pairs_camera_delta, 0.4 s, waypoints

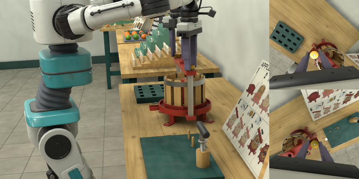R 211 -91 1471, 5 96 26, -52 25 -81, 44. L 194 -156 1717, 6 96 26, 76 13 -64, 44. Base. Camera 554, -5 -96 -26

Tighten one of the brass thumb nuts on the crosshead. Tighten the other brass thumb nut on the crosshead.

R: position x=-1 y=+1 z=+0 rotation rx=-1.5 ry=-25.1 rz=-6.6 | L: position x=+0 y=+0 z=+0 rotation rx=-2.6 ry=-46.3 rz=-12.5 | base forward=+0 left=+0 turn_left=+0.0
